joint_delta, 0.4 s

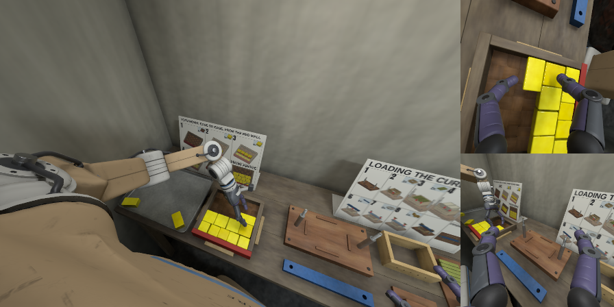R joints -17 31 23 102 -63 21 111, 360 -276 259, 63 77 -14, 77 -63 -1, 126, tips 0 -74 146, 0 74 147. L joints 39 27 -48 62 -72 -12 130, 374 163 67, -6 -52 -85, -86 -41 31, 66, tips 0 42 146, 0 -41 147. Torso joints 678. Base. Head 33 45. Camera 83 43 730, 59 39 -71, 55 -84 0

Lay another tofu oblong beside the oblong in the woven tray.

L266709609813636503581512t500506500i500494500 B500500500
